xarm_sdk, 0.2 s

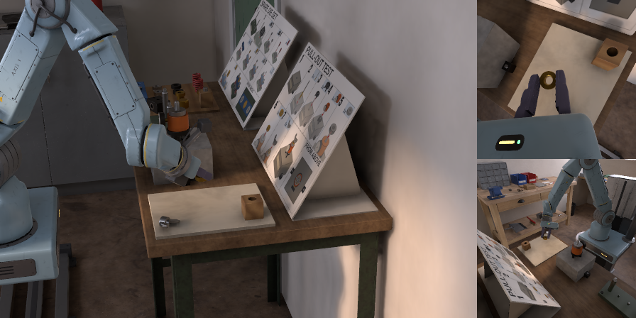R 513 -122 88, 64 47 -61, 59 -81 0, 26. Camera 308 -1646 801, 16 90 -40, 98 -19 -2
arm.set_servo_cartesian([513.1, -121.8, 88.1, 179.9, -52.3, 36.3])
arm.set_gripper_position(308)

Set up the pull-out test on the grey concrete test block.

arm.set_servo_cartesian([507.3, -75.1, 114.1, 179.9, -52.3, 35.8])
arm.set_gripper_position(0)
